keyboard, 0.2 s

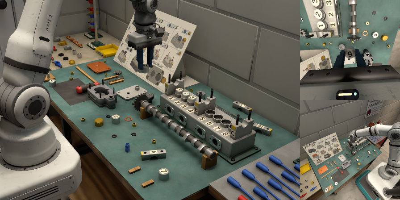R -11 521 1201, 0 100 0, -80 0 -60, 29. Base. Camera 709, 1 48 88, 100 -1 0

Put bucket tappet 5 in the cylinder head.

> d44 r8 s28 x9
